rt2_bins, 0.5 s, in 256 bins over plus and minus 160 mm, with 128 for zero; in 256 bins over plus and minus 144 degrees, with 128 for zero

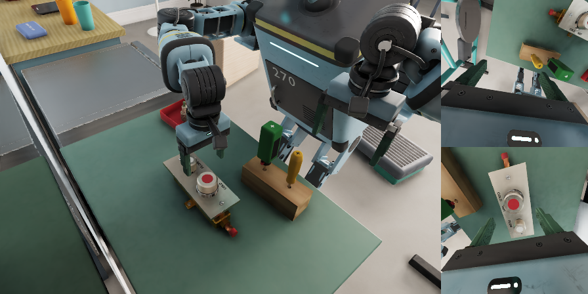R 500 65 1015, 0 0 -100, 100 0 0, 86. L 324 287 1145, 0 1 -100, 12 -99 -1, 110. Base. Camera 767 456 1517, -45 -56 -69, -79 61 2

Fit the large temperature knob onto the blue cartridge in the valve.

0 129 87 166 128 128 128 0 128 128 128 128 128 128 0 128 128 128
